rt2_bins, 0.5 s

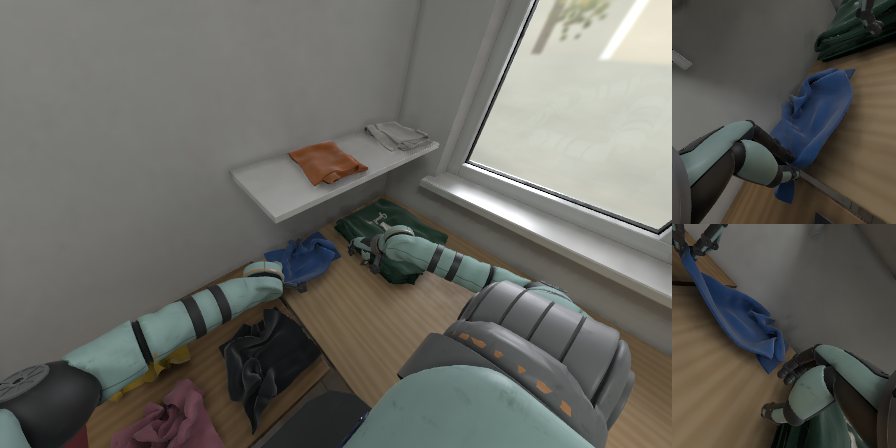R 384 -424 922, 14 0 -99, 99 0 14, 37, tips 12 15 105, 18 64 106, 4 64 106. L 455 -181 924, 4 -4 -100, -89 45 -6, 1, tips 13 -31 105, 18 -44 106, 3 -44 104. Base. Head -40 40. Camera 74 -58 1490, 56 -49 -66, -64 -77 2

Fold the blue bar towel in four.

0 128 128 128 128 128 128 139 128 128 128 128 128 128 128 128 128 110 157 154 131 126 162 255 128 128 128 128 128 128 128 128 128 128 128 128 128 128
